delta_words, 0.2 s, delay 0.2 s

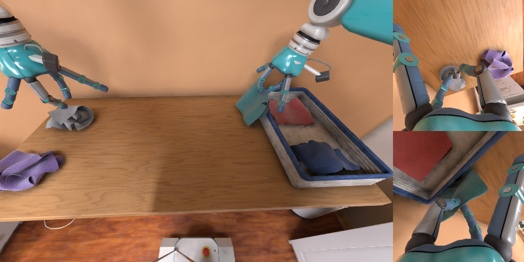R 219 247 393, -27 96 8, -96 -27 -5, 2, tips 0 -4 122, 98 0 106, 0 12 123, -98 0 107. L -323 206 281, 1 100 0, 34 0 -94, 28, tips 0 12 123, 98 0 107, 0 -29 123, -99 0 106. Base. Head 0 48. Camera 355, 0 74 67, 100 0 0

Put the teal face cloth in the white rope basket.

R right 33 down 17 away 2 ccw 1 tipleft 9 close 2t500506496i501500499m500487494r499500499 L close 1i500500500m500500500r500500500 B500500500 E500500
